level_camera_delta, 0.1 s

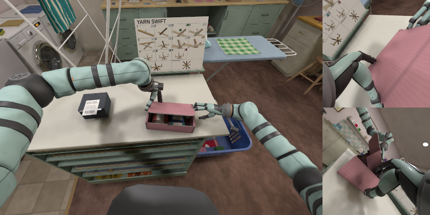R 166 500 362, -68 72 17, -70 -70 15, 49, tips 13 5 104, 18 72 105, 0 61 101. L -21 456 382, 7 92 -39, -32 -35 -88, 81, tips -10 22 92, 17 -87 105, 4 -90 105. Base. Camera 552, 0 78 63, 100 0 0

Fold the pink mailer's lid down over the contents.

R500503503499499500493t500503500i500499500m503493501 L496499499494500496500t538475514i501498500m500503501 B500500500
